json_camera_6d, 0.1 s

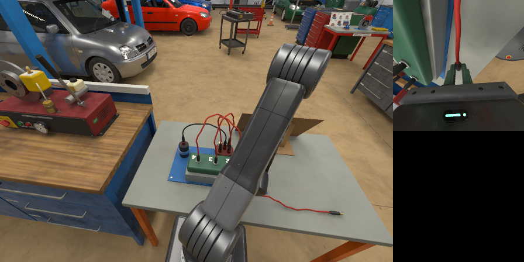R 118 276 770, -39 43 81, 18 90 -40, 14. Base. Camera 802, 0 -75 -67
{"arm": {"position": [0.118, 0.276, 0.770], "rotation": [0.904, 0.013, 0.428, 0.175, 0.901, -0.397], "gripper": 0.014}, "base": [0.000, 0.000, 0.000]}

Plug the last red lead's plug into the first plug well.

{"arm": {"position": [0.138, 0.248, 0.766], "rotation": [0.886, -0.264, 0.380, 0.386, 0.876, -0.290], "gripper": 0.000}, "base": [0.000, 0.000, 0.001]}
